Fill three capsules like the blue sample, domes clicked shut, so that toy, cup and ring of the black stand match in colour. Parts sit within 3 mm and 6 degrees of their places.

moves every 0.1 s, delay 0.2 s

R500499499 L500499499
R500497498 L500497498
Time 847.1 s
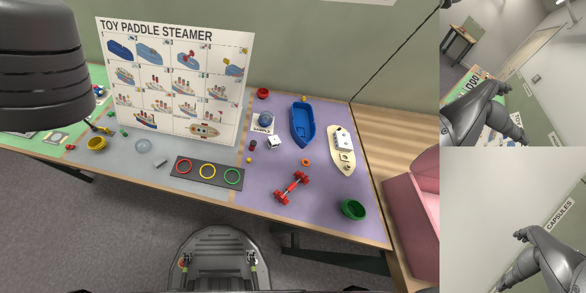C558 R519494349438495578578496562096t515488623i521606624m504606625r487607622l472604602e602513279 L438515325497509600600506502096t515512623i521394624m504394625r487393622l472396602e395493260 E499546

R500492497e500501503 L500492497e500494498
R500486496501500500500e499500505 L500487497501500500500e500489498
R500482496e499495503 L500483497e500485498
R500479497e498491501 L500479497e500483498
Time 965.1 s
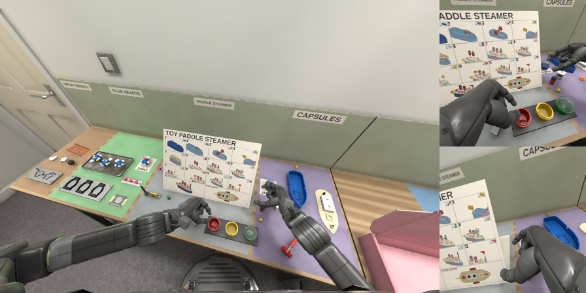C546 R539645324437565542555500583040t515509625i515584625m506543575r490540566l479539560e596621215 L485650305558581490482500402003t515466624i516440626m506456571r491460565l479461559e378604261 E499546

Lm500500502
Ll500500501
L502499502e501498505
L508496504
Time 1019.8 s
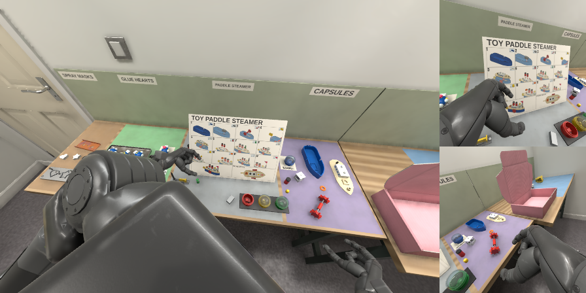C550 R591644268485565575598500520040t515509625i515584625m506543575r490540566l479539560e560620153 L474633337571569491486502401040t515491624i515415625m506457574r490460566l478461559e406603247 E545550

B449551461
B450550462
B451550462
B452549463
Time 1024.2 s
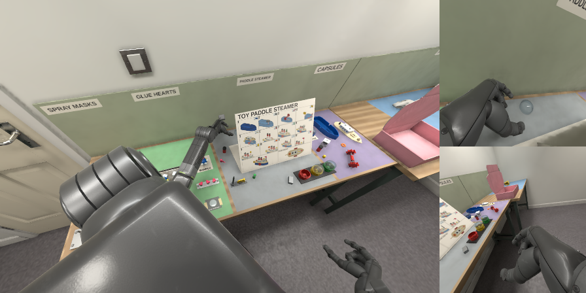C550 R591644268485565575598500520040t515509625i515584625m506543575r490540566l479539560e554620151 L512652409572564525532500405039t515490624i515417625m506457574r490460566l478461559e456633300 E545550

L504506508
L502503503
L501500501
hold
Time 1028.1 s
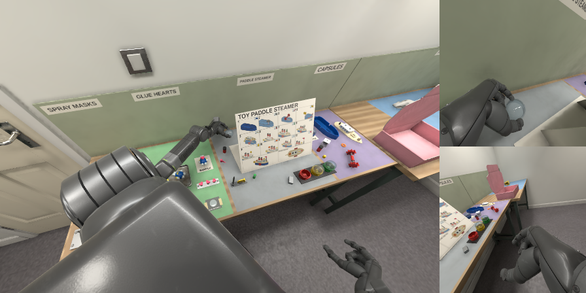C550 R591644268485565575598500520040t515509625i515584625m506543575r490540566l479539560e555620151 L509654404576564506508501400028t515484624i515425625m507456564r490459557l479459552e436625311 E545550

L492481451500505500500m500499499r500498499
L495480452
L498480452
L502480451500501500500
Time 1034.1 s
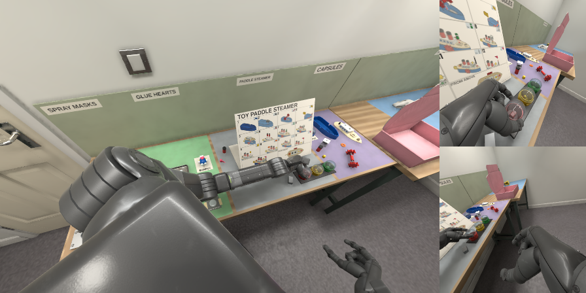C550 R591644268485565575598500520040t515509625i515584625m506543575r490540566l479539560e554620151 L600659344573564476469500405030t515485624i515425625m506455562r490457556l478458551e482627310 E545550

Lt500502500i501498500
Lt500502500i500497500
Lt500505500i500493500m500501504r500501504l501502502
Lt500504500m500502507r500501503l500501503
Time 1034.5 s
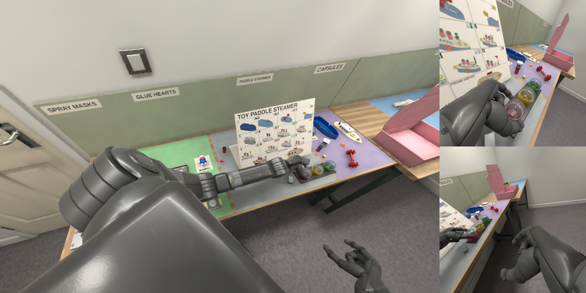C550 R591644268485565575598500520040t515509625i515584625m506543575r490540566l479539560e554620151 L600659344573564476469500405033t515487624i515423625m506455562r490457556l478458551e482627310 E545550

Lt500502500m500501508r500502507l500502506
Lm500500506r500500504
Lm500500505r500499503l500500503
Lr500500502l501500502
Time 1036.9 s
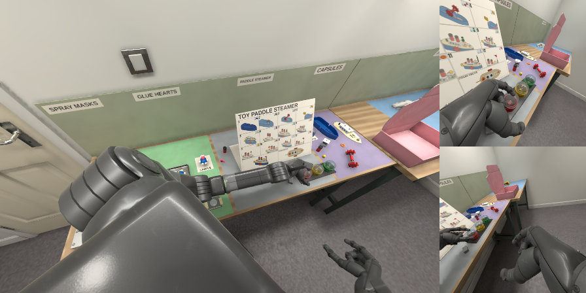C550 R592644269485565575598500520040t515509625i515584625m506543575r490540566l479539560e556620153 L597655336572565475469499405040t515491624i523415626m506457574r490460566l478461559e478629310 E545550

L498521499495500506500i487504499
L499515499496500504500
L500510500497500503500i488504499
L500506500498500502500i489504499
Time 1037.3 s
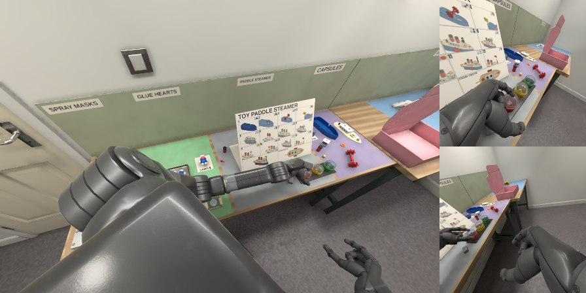C550 R592644269485565575598500520040t515509625i515584625m506543575r490540566l479539560e555620153 L597654336573564475468500405040t515491624i520415626m506457574r490460566l478461559e478629310 E545550

L500504500498499501500i490504499
L500503500498499501500i493502499
L499500500
L499497500
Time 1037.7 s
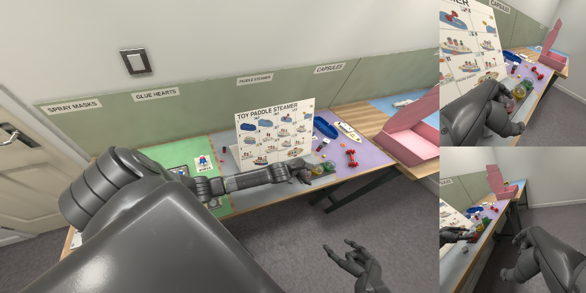C550 R591644268485565575598500520040t515509625i515584625m506543575r490540566l479539560e554620151 L597653335574563477468502405039t515491624i513417626m506457574r490460566l478461559e477629308 E544550

L501496504499500501500i495501498
L504495512i497500499
L506499519i501498500
L508508523i502498500e509491515
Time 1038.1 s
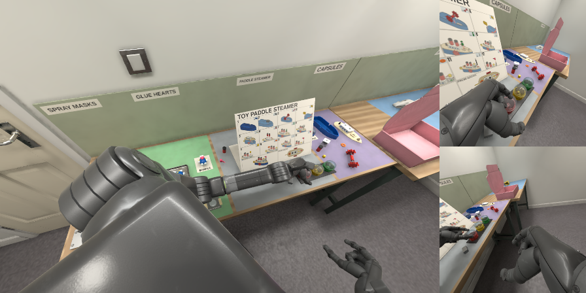C550 R591644268485565575598500520040t515509625i515584625m506543575r490540566l479539560e554620151 L597652335573564476469500405039t515491624i513417626m506457574r490460566l478461559e477629308 E545550

L506516520
L503519511
L500517503
L499510500
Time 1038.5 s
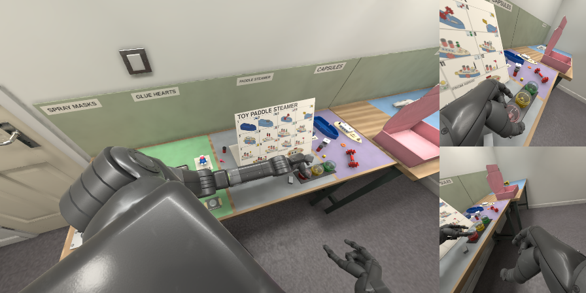C550 R591644268485565575598500520040t515509625i515584625m506543575r490540566l479539560e554620151 L600655344573564476468500405040t515491624i514416625m506457574r490460566l478461559e481626313 E545550

L499505500
hold
L500500500
hold
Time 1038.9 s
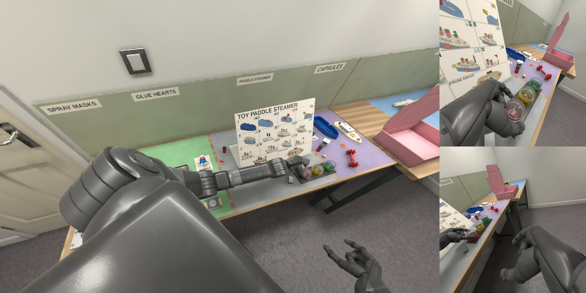C550 R591644268485565575598500520040t515509625i515584625m506543575r490540566l479539560e554620151 L600660344573564476469500405040t515491624i515415625m506457574r490460566l478461559e481626312 E545550

hold
Lt500495500i501506500
hold
Li500506500
Lt500496500i500505500
Li500505500
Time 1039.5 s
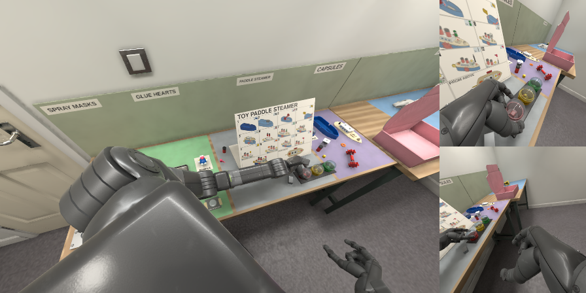C550 R591644268485565575598500520040t515509625i515584625m506543575r490540566l479539560e554620151 L600660344573564476469500405034t515487624i515420625m506457574r490460566l478461559e481626312 E545550

Lt500496500i500501500
Lt500497500i500503500
Lt500493499i500507499m500500498r500500497l501500498
Lt501491499i501510499m500500497
Lm500500497r500500497l501500497
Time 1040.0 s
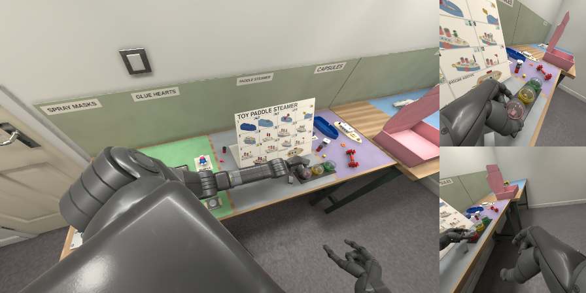C550 R591644268485565575598500520040t515509625i515584625m506543575r490540566l479539560e554620151 L600660344573564476469500405030t515485624i515423625m506457574r490460566l478461559e481626312 E545550

L500498501t500490499i501511499m500500497r500500497
L500496501m500500497r500500497l501500498
L500495500m500500497r500500497l500500498
L499497500
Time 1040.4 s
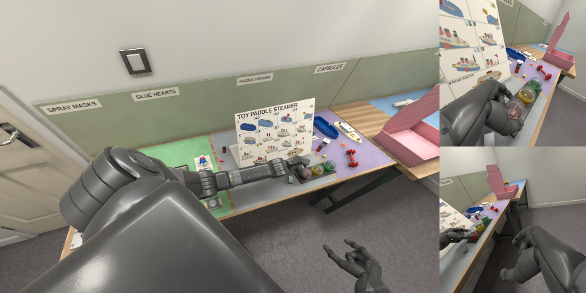C550 R591644268485565575598500520040t515509625i515584625m506543575r490540566l479539560e554620151 L600660344573564476469500405029t515484624i515424625m506457570r490460562l479461556e481626312 E545550

L499499501t501489499m500500497r500500497l500500498
hold
Lm500500497r500499498l500499498
hold
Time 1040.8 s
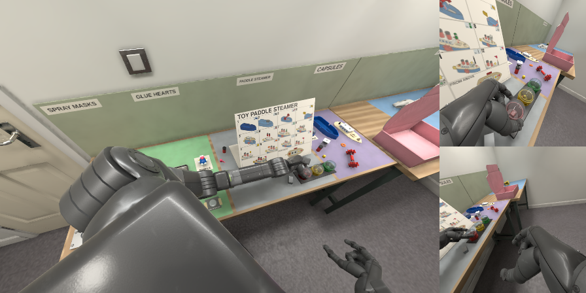C550 R591644268485565575598500520040t515509625i515584625m506543575r490540566l479539560e554620151 L600659344573564476469500405029t515484624i515424626m507456567r490460559l479461554e481626312 E545550

hold
L500501500m500499498r499499499l500499499
L500503500
L500503500
L499502501m500499500r500499499l500499499
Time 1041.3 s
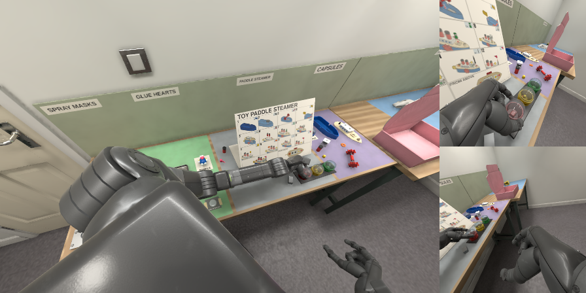C550 R591644268485565575598500520040t515509625i515584625m506543575r490540566l479539560e554620151 L600659344573564476469500405029t515484624i515424626m507456563r490459557l478459552e481626312 E545550

hold
hold
hold
Lt500495499i500505499
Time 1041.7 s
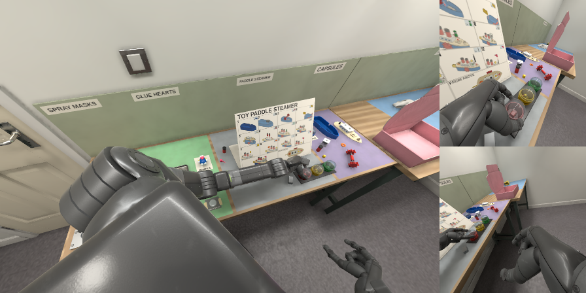C550 R591644268485565575598500520040t515509625i515584625m506543575r490540566l479539560e554620151 L600660344573564476469500405030t515484624i515424626m507455563r490458556l478458551e481626312 E545550

Lt500501500i500501500
Li500499500
Lt500501500i500498500
L500499500t500502500i500498500
Lt500503500i500497500
Lt500506500i500493500m500501504r500500503l500500502
Lt500504500m500502507r500501504l501502505
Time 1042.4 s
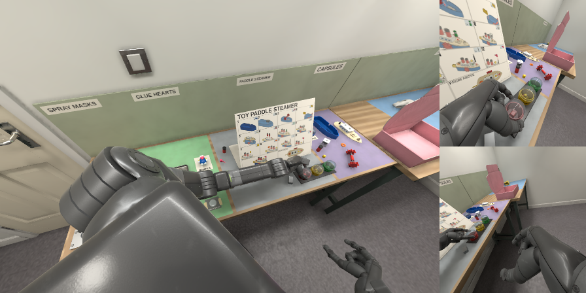C550 R591644268485565575598500520040t515509625i515584625m506543575r490540566l479539560e554620151 L600660344573564476469500405034t515487624i515422626m507455563r490458556l478458551e481626312 E545550

Lm500502507r500503505l501504505
Lm500500506r500501506l501502505
Lm500500504l500500503
Lm500500503r500499503l500500503
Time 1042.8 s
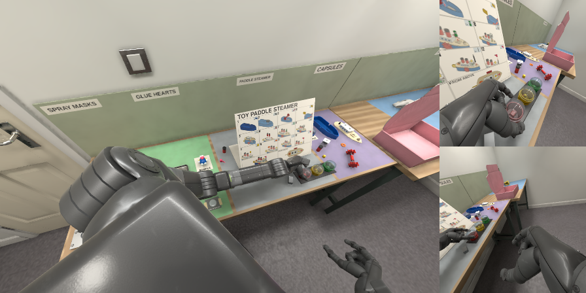C550 R591644268485565575598500520040t515509625i515584625m506543575r490540566l479539560e554620151 L600660344573564476469500405040t515491624i515415626m507457570r490460561l479461556e482626312 E545550

L498494501r500500502
L496483502
L494472505
L493462509r500500501e492493518
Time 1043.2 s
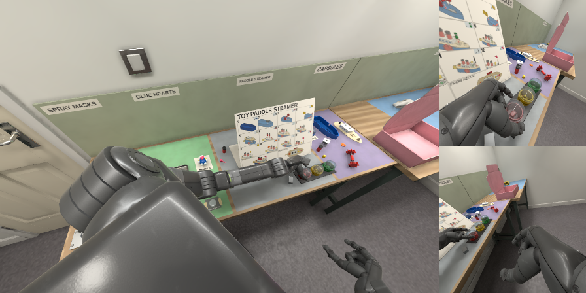C550 R591644268485565575598500520040t515509625i515584625m506543575r490540566l479539560e554620151 L600659344573564476469500405040t515491624i515415626m507457573r490459565l478461559e481626312 E545550

L492458513m500500501e493489522
L493460515
L494467515
L495475512
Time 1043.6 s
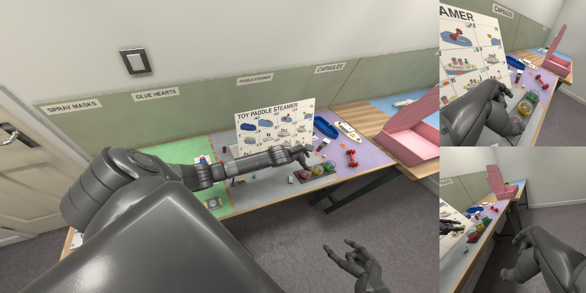C550 R591644268485565575598500520040t515509625i515584625m506543575r490540566l479539560e554620151 L597642348573564476469500405040t515491624i515415626m506457574r490460566l478461559e478624318 E545550

L497485508
L499493504
hold
hold
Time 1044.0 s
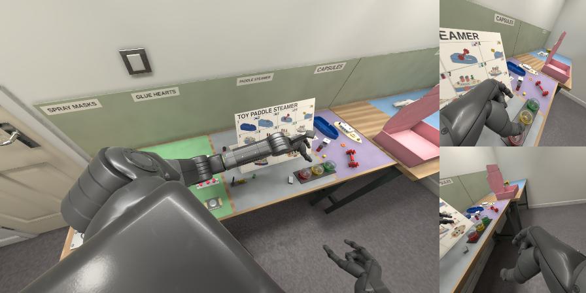C550 R591644268485565575598500520040t515509625i515584625m506543575r490540566l479539560e554620151 L595633353573564476469500405040t515491624i515415626m506457574r490460566l478461559e477620324 E545550

hold
hold
hold
hold
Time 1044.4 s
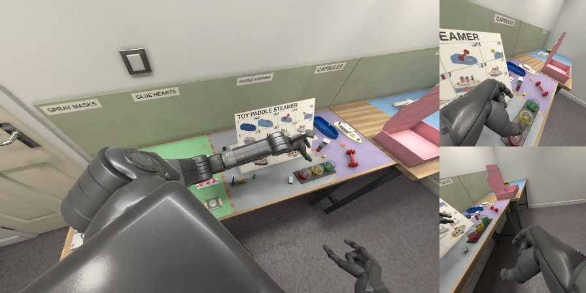C550 R591644268485565575598500520040t515509625i515584625m506543575r490540566l479539560e554620151 L595633353573564476469500405040t515491624i515415626m506457574r490460566l478461559e477620324 E545550

hold
hold
hold
hold
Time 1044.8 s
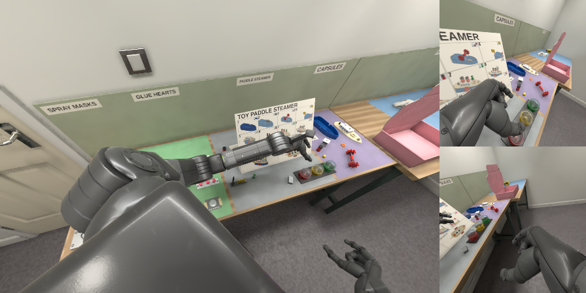C550 R591644268485565575598500520040t515509625i515584625m506543575r490540566l479539560e554620151 L595633353573564476469500405040t515491624i515415626m506457574r490460566l478461559e477620324 E545550

done
